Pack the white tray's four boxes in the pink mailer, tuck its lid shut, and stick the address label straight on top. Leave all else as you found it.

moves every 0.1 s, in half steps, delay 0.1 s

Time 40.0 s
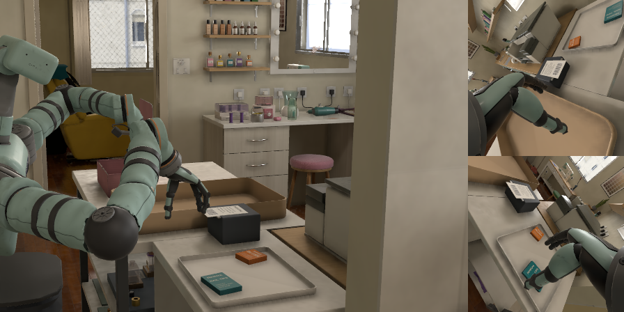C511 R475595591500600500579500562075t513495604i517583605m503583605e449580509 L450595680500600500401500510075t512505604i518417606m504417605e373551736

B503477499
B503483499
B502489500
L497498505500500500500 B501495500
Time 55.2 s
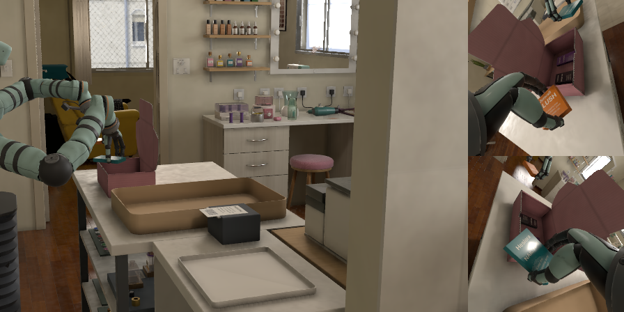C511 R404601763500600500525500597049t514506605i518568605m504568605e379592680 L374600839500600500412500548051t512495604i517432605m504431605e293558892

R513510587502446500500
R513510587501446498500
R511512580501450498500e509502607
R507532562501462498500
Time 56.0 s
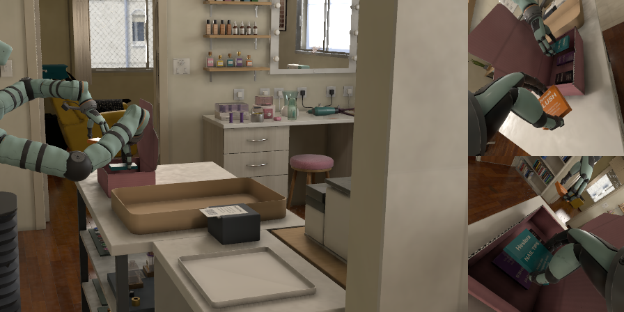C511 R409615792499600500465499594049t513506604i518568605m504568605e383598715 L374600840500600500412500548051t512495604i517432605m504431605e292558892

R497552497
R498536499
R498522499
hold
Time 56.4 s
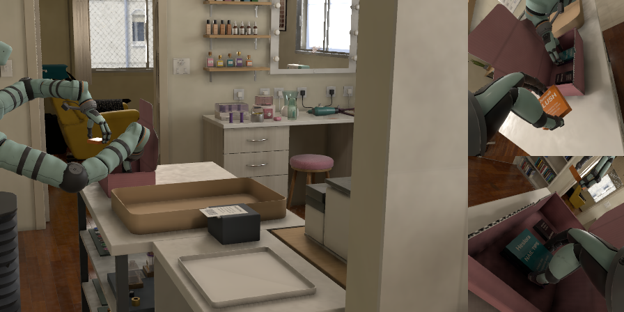C511 R409628792500600501465499594049t513506604i518568605m504568605e380606714 L374600839500600500412500548051t512495604i517432605m504431605e292558892

R497500497t501516499i500490499m500495499
Rt500505500i500497500m500498500
R500498498t500499500i500501500m500501500
Rt500499500i500501500m500501500
Rt500499500i500502500m500502500
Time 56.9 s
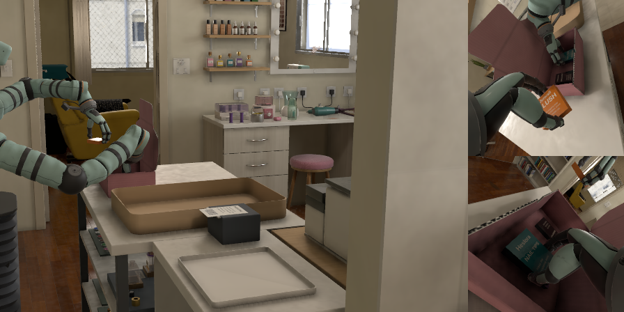C511 R409629792500600501465499594052t513504604i518569605m504569605e380607714 L374600840500600500412500548051t512495604i517432605m504431605e292558892

Rt500498500i500502500m500502500
Rt500495500i500507500m500507500
Rt500495500i500507500m500507500
Rt500498500
hold
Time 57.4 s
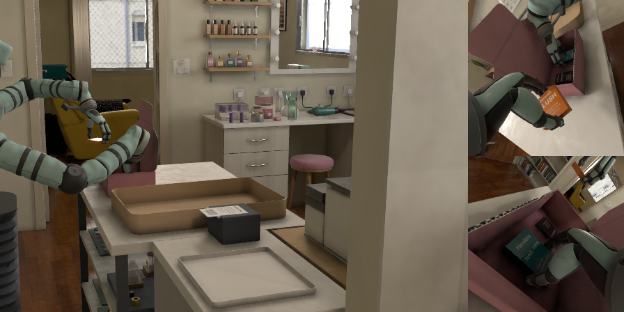C511 R409630792500600501465499594063t513500604i518576605m504576605e380607714 L374600840500600500412500548051t512495604i517432605m504431605e292558892

R498492499 L499496496500502500500
R498472499t500501500 L509500486500510500500
R500446498 L521502474500518500500
R499424496 L534504461500528500500t503478498i501513499m499507499
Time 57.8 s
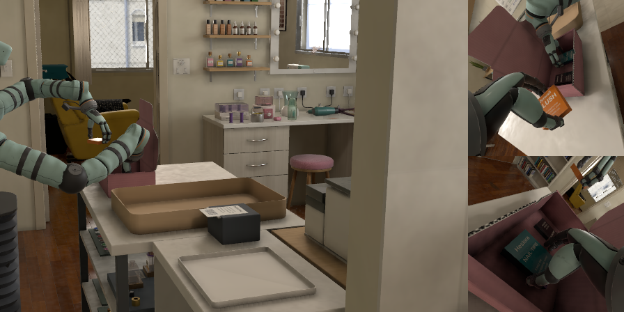C511 R409627792500600501465499594065t513500604i518577605m504578605e380606714 L375600838500600500414500551051t512495604i517432605m504431605e294558891

R499410494t500504500i500497500m500497500 L544508450500536498500
R502412481505494495500t500509500i500491500m500492500e512460497 L551510440500546498500
R506426464513486487500t500513500i500488500m500488500 L558510433500552498500
R511450442522478478500t500512500i500488500m500488500 L559510430500550498500
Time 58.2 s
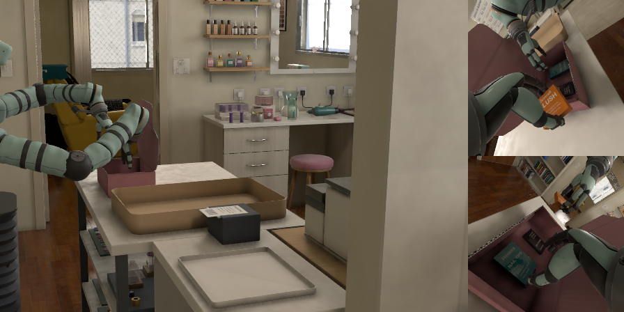C511 R409609791502600502464499593058t513504604i518574605m504575605e384596713 L384602828500600500431500573051t514495604i518432606m503431605e309563886

R514472422528472473500t500501500i500499500m500498500 L552514436500546498500t500478498i499514498
R517480409533466467500t500505500i500496500m500499500 L540532451500536498500
R520482403536464462500t500501500m500497500 L525554467500524498500
R526480405538462462500t500504500i500495500m500495500e475540448 L511570485500512498500
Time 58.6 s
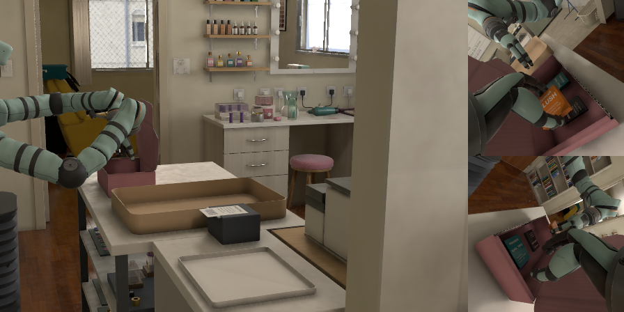C511 R413601776520595525444490582041t513512604i518566605m504566605e382600700 L396607815500600499460501592051t514495604i518432606m503431605e326571874

R535478415538460460500t500501500i500499500m500499500e482530469 L501576496
R546478442534462463500t500509499i500494499m500498499e495510497 L498564500
R556478466533464465500t500501500i500499500m500498500 L497550503
R555478481529470468500t500503500i500497500m500498500 L497534503
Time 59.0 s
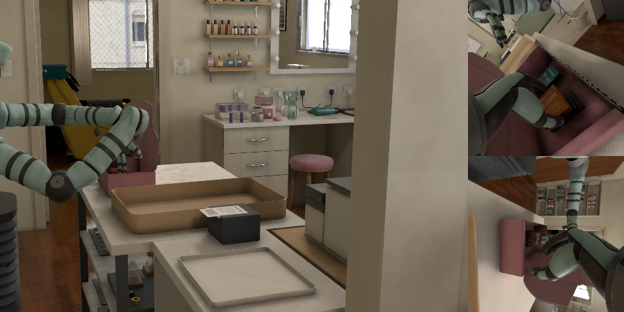C511 R422596759533574558420490559033t513517604i518561605m504563605e378606692 L398623813500600499466501594051t514495604i518432606m503431605e329581871

R551480488524476474500t500499500i500502500 L496522501t499478498m501507499
R546482495520482479500 L496510501
R543484506515486484500 Lt499484499i500511499m501506499
R539488515506494490500 Lt500494500i500504500m500502500
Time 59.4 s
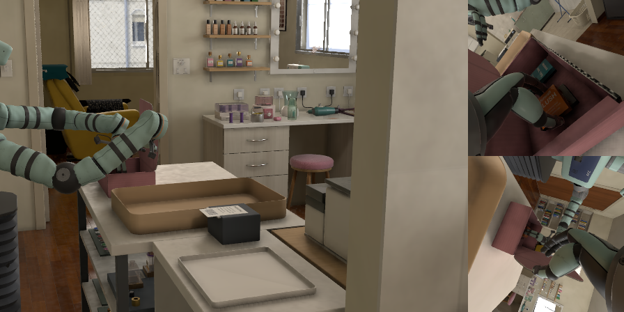C511 R434591756532554578408497540029t513519604i518560605m504561605e381600697 L398629813500600499465501594051t513495604i518432605m503431605e328584871

R532492521501500496500 L498500500t501500500i500499500m499500500
R518496516 Lt501501500i500498500m499499500
R504498507 Lt501501500i500498500m499498500
Lt500502500i500498500m500497500
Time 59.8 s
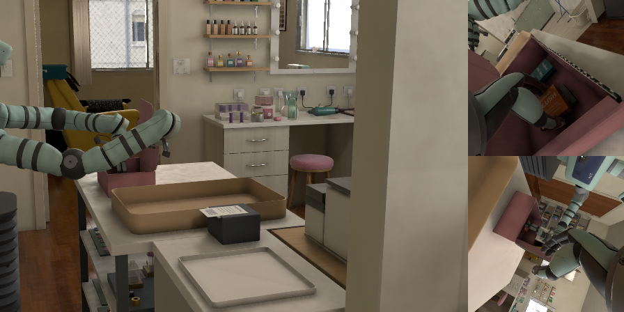C511 R441590759532550581407500537030t513518604i518561605m504561605e384593704 L398629813500600499465501594054t513497604i518430606m503430605e328585871

Lt500505500i500493500m500493500
Lt500505500i500493500m501493500
Lt500502500
Lt500499500
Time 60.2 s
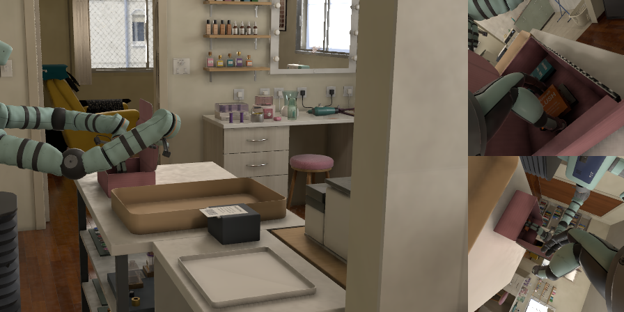C511 R441590759532550580407500537030t513518604i518561605m504561605e384593704 L398629813500600499465501594065t513501604i518424606m503424605e328585871

hold
R494496501
L496496501
R494496501
L498496500t499500500
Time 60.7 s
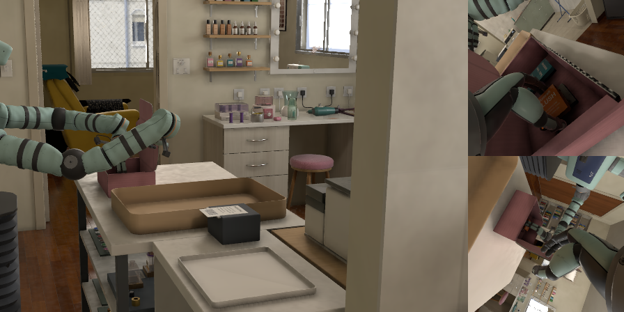C511 R441590760532550580407500537030t513518604i518561605m504561605e384593704 L398629813500600499465501594066t513500604i518422606m503422605e328585871

hold
hold
hold
L496492501
L496472501
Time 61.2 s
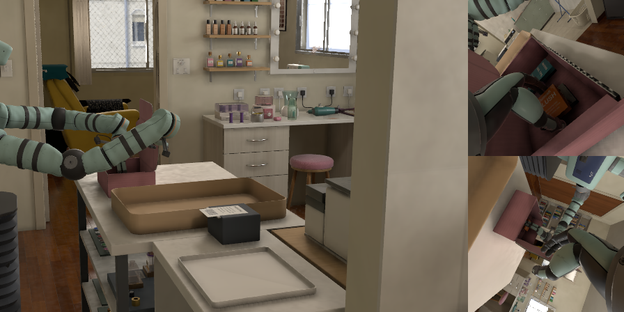C511 R441590760532550580407500537030t513518604i518561605m504561605e384593704 L398629813500600499465501594066t513500604i518422606m503422605e328584871

L498446499
L498424499
L497408503t500496500i500502500m500503500e504448499
L491412514500506492500t500491500i500507500m500508500e492454510
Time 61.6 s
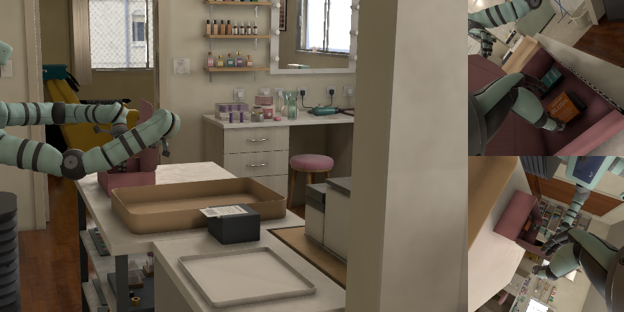C511 R441590760532550580407500537030t513518604i518561605m504561605e384593704 L398616813501600499465501594066t512500604i518422606m503422605e328579872

L483428531500514482500t500487500i500511500m500512500
L473452552499522469500t500488500i500511500m500512500
L467472568496528460500t500489500i500511500m500510500
L462482581497534453500t500496500i500502500m500501500
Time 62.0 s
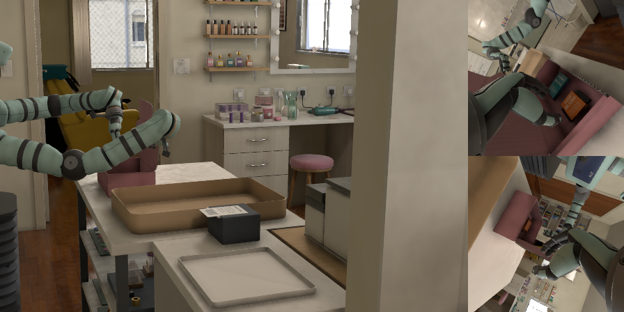C511 R441590760532550581407500537030t513518604i518561605m504561605e384593704 L395603822519598497478507597041t513487604i518434606m503435605e322573878

L460482590498538449500t500501500i500502500m500502500
L467482592497540445500t500498500i500502500m500502500
R498496499 L478480590497540445500t500494499i500507499m500504499
L502478578496538448500t500499500i500502500m500502500
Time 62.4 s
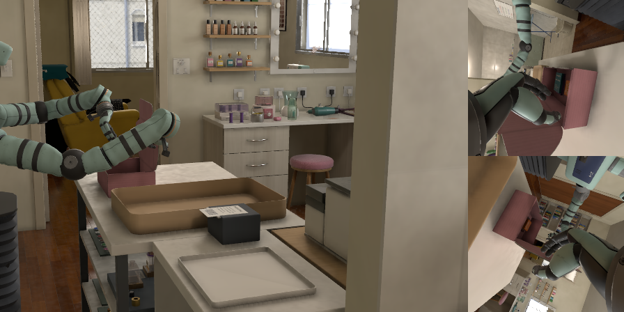C511 R441590760532550580407500537030t513518604i518561605m504561605e384593704 L388598841554583484511511599034t513484604i518438606m503438605e305581889

L522478565496534451500t500497500i500503500m500502500
L529480553498530457500t500501500i500499500m500500501
L531482542499526463500i500499500e539524476
L535484533499518471500e550522469
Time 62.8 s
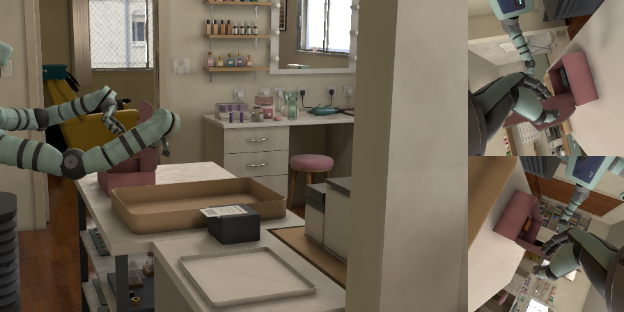C511 R441590760532550580407500537030t513518604i518561605m504561605e384593704 L394593854573560466539505592029t513482604i518441605m503440606e303588889

L537486524499512480500m500500499e557512466
L538490513500506490500e559502463
L538492505e555494464
L525494500502500500500e535494475
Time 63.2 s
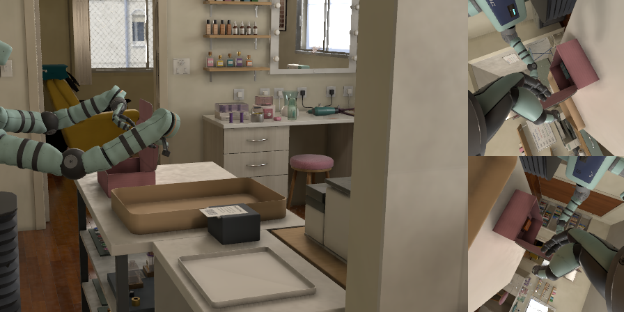C511 R441590760532550580407500537030t513518604i518561605m504561605e384593704 L402590859577550459547501588030t513482604i518440605m503440605e314591882

hold
hold
L496498499
hold
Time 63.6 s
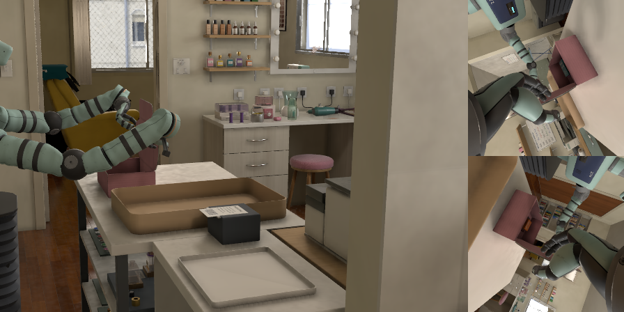C511 R441590760532550580407500537030t513518604i518561605m504561605e384593704 L405590859576550459547500588030t513482604i518440605m503439605e318590880

hold
R498498499
R497498497 L499498496
hold
hold
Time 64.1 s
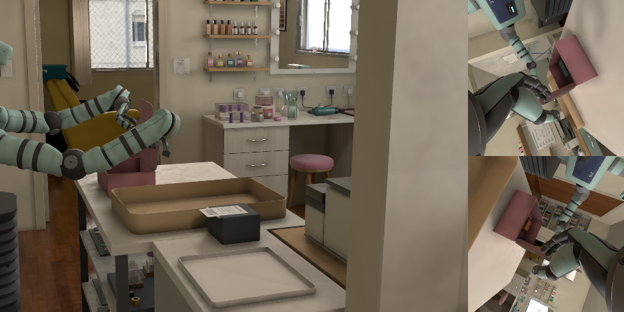C511 R441590760532550580407500537030t513518604i518561605m504561605e384593704 L405590859576550460547500588030t513482604i518440605m503439605e318590880

hold
R491496514 L500498482500498500500
R484498529500502500500t500502500i500498500m500497500 L504498466
R483498531t500504500i500496500m500495500 L509496463500498498500
R484496529m500495500 L509496463t500498501i500503500m500502501
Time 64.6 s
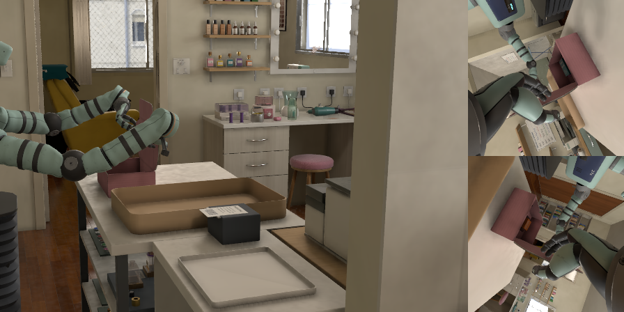C511 R440590763533550580407500538029t513519604i518560605m504560605e384595705 L405590855577550460546500589030t513482604i518440605m503439605e318591879

R485496522500502500500t500504500i500496500m500495500 L507496468500498500500t500496501i500505500m500504501
R486498518500504500500t500503500i500496500m500495500 L502496475500496500500t500495500i500506500m500505500
R487498515500504500500t500503500i500496500m500495500 L501498477498496500500t500494500i500506500m500506500
R489496513500504500500t500503500i500496500m500495500 L499498480498496499500t500494500i500506500m500506500
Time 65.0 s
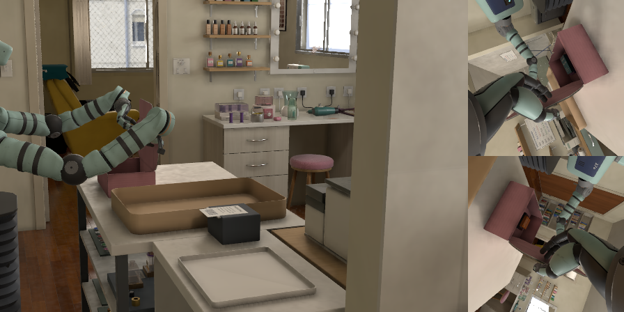C511 R437590769534550579408500540019t513523604i518555605m504554605e383598707 L408590849578550462544500590023t513479605i518444606m503443606e319593878

R492496508t500501500i500496500m500497500 L499496488t500495500i500506500m500505500
Rt500499500i500496500m500501500 Lt500500499i500506500m500501500
Ri500496500 L498496499500500500500t500501499i500506499
Ri500496500 Li500506499
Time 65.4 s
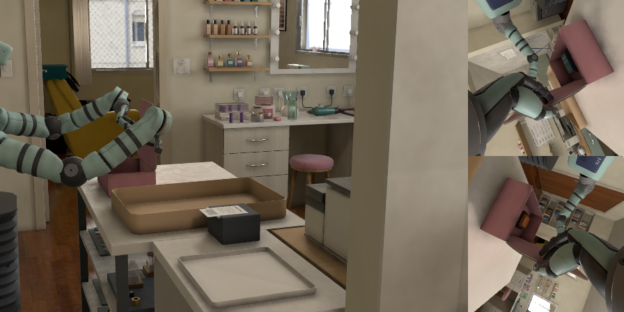C511 R436590770536550579409500541015t513523604i518551605m504550605e383600708 L408590846579549463542500591014t513476605i518451606m503447606e319595878

Ri500496500 L498496499t500498500i500503500m500502499
R495496497502502500500i500495500 L497496497500498500500t501492499i500503499m500504499
R487498497500508500500i500495500 L490498494500490500500t501486496i499506497m500505498
R479498499500518500500t500502500i500498500m500499500 L483498490500482500500t501485496i499507497m500506498
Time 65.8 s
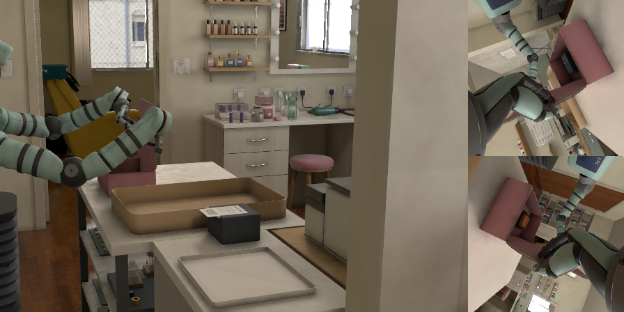C511 R436590770536550579409500542014t513522604i518546605m504552605e382600707 L408590846579549463542500591012t513476604i518455605m503448606e319595878

R471498501500528500500t500508498i499497498m500497499 L479498482502474500500i499508496m500507497
R466496502500534500500t501515496i499495496m500495498e474556494 L475496475502466500500t501490497i500509496
R461496509500538500500t501518495i499493496m500495498 L476496467500458500500t501490497i500510496m501506498
R461498516500542500500t501514496m500495498 L481498463500456500500i500508497
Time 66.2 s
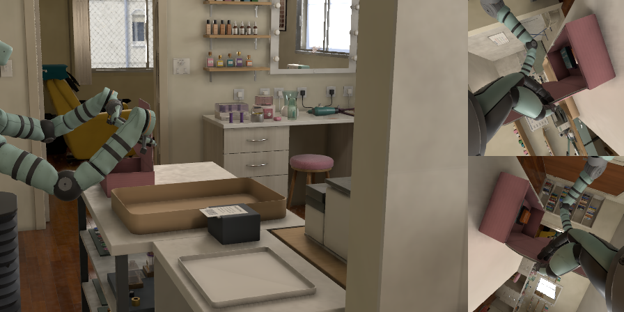C511 R431590770551550570419500559009t513525604i517542604m504551605e378611704 L404590843584550480523500597003t513470603i517458604m503452604e311599882

R464498521500546500500i500494498 L486498460500456500500i499505498m500501500
R467498526500546500500i500492497e476538520 L492498459500454500500t501488496i499505498
R472498529502546500500i500493497e479530532 L498496459500454498500
R477498532500544500500t500511497i499493497m500498500e484522537 L502496458500456498500t501487496i499507497m500502500
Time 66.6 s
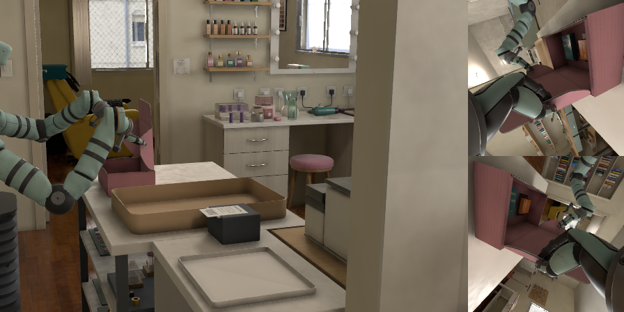C511 R424590774572551548444501583001t513529603i517541603m504546603e372621705 L402590836586550511488499599001t513470603i517459604m504455603e306598885

R480496536500544500500e488514544 L507498459500456500500t501488496i499509496
R482498537500542498500t500512496i499493497 L511498460500458500500i499510496
R483502531500534498500i500491497m500499500 L506500466500464500500
R478506522501526498500 L497506470501472498500t500489496
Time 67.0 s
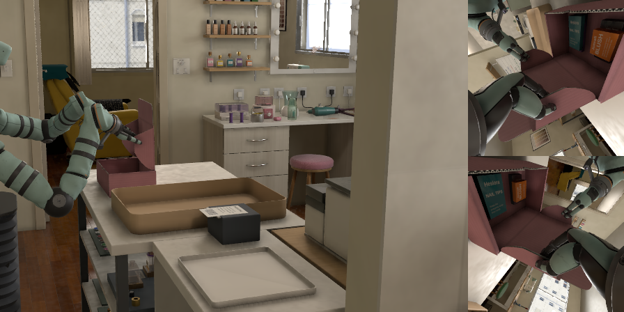C511 R421590781584550521475500597000t513530603i516541604m504544603e369624714 L403590828578550538456500590000t513469603i517458605m504456603e314599880

R470516505501514496500i500490496m500499500 L482516476503484495500i501511495m500501500
R463524491501504494500 L467524481505496495500
R463530482499496494500t500512496 L462530487505504497500
R467534481499492494500i496491496 L463536491504508499500t500486496i495509496
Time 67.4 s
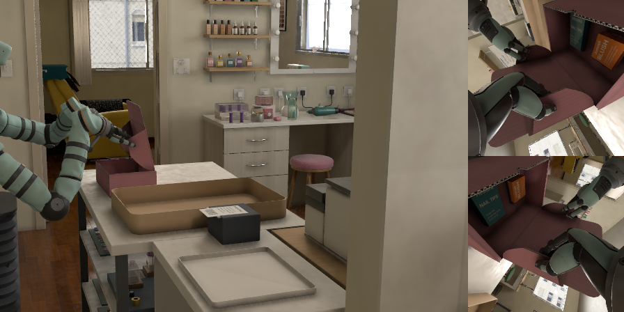C511 R414593782588547512487499599000t514529603i521540605m504543603e364630716 L399593824574546548445501583000t513471604i521459605m504457603e317603876

R471538480499490494500e461536466 L466540496503510497500
R476540479499488496500e460534460 L469542499505512497500t502484495i496508496
R481542480501486496500e460530454 L472544503505514497500
R483544479501486496500e460528454 L477546506503514497500t504488496i500511495
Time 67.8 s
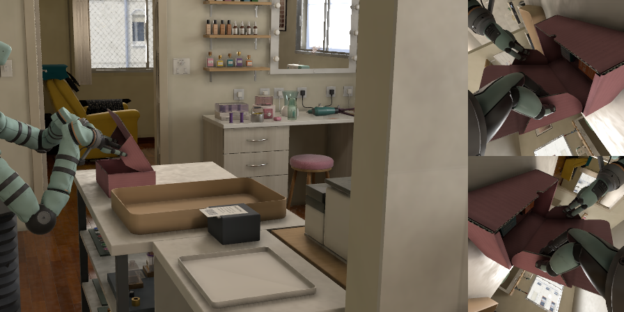C511 R408601777589543518480500598000t512530603i519541605m504543603e356637708 L391601823579542544451501587000t511470604i516458605m504458603e308609879

R488542482499486496500e463522458 L481546507503512497500
R492536485499488496500t502513496i497488495m500499500 L487540507504510499500t503487496i500513495m500501500
R496520491 L493522504502506500500
hold
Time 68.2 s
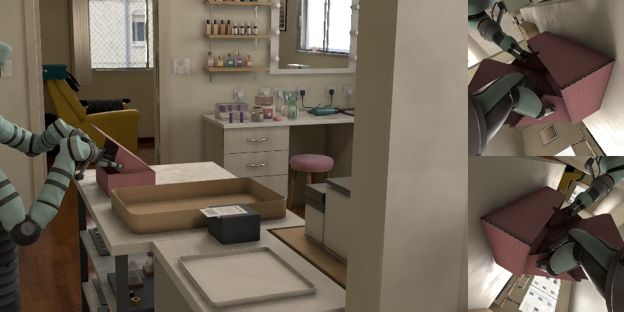C511 R406611774588539527471500596000t512530603i519541605m504543603e347642698 L387611823585539537460501592000t512469604i516458605m504457603e297613882

R500498500500500500500 Lt502485494i496510495
hold
R498498499t502515495m500499500
Lt504485495i498511495m500501499
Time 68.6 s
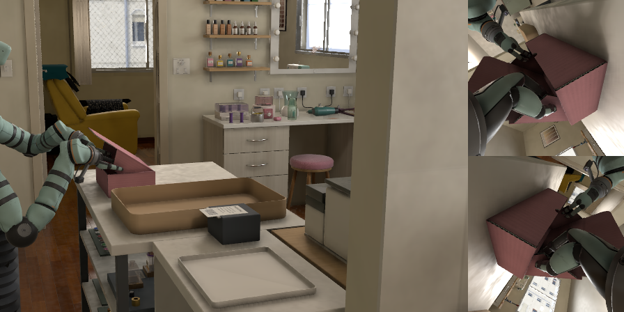C511 R405612774588539528470500595000t513529604i521539605m504542603e346643698 L387612824585539536461501592000t512470604i518459605m504458603e296613883

hold
Rt502511496i496492496 Lt503489496i498509496
Rt500504499i498497499 Lt500495499i496503499m500500501
Rt500499500i500501500m500501500 Lt498499499i496498500m500499500
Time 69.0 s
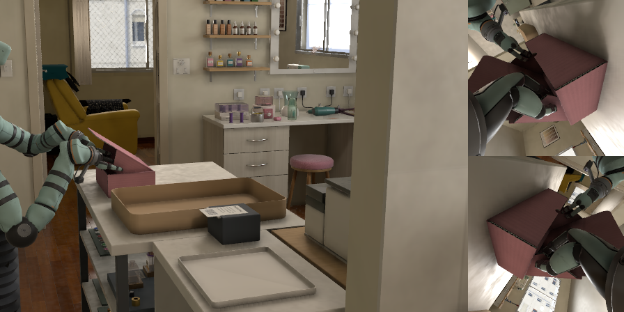C511 R405612774588539527470500595000t513529604i521539605m504542603e346643698 L387611824585539536461501592000t513471604i521460605m504458603e296613883

Rt500499500i501501500m500502500 Lt499501500i499498500m500498501
Rt500498500i501501501m500503500 Lt500501499i499496500m500497500
Rt500498500i501503501m500503500 Lt501501499i500495500m500496500
Rt500495500i501509501m500506501 Lt501504499i500489500m500492500
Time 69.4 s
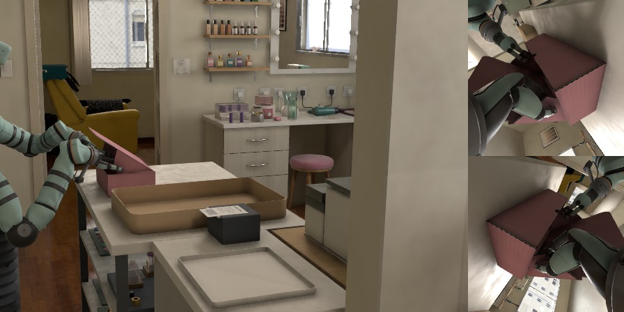C511 R405612774588539527470500595003t513526604i521540605m504544603e346643698 L387612824585539536461501592003t511473604i517460605m503456604e296613882

Rt500493500i499512500m500508501 Lt502506500m500491501
Rt500496500i499513500m500508501 Lt501504501i500489500
Rt501500500i498508500m500505501 Lt501500501m500496501
R496496499500498500500t500503500i498504500m500503501 L496496499500502500500m500498501
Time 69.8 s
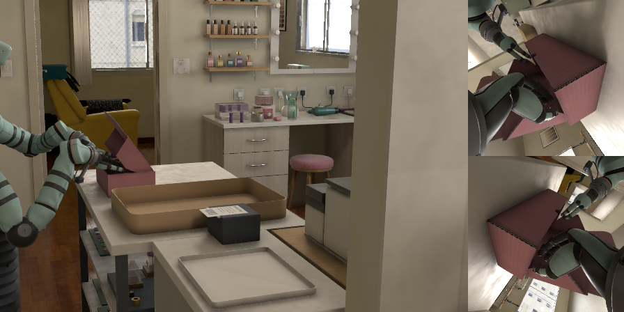C511 R405612774588539527470500595018t513521604i520551605m504552604e346643698 L387612824585539536461501592017t512478604i517450605m503448604e296613882

R482490492498490500500t500503500i498501500 L482490494500510502500
R470482485499482502500 L467482490499518504500i501499500
R467474475498474507500 L458474496498526507500
R475470465496470509500e534462444 L457468510498532511500e456414548
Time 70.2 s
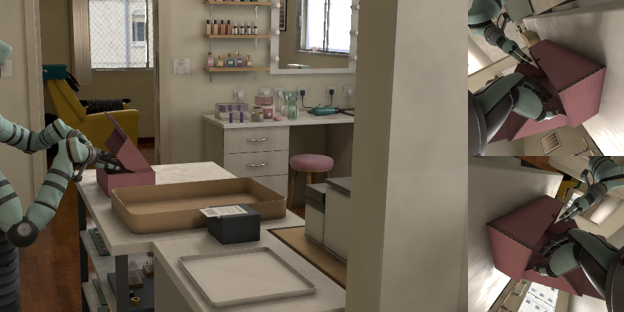C511 R402610772585540533463501593019t513523604i518555605m504554605e348641694 L384610823586541530467500595018t513476605i517446606m503446605e294609886

R494468456495470512500e538452444 L466468529499532513500e450390547
R513468452493470512500e542442443 L477468543497532513500e447366537
R523466451493472514500t500498500i500502500m500503500e539438449 L483464549495528514500t500502500i500498500m500498500e452370522
R532468455492490525500t500492500i500508500m500508500 L490448544482508511500t500506500i500494500m500494500e461408507
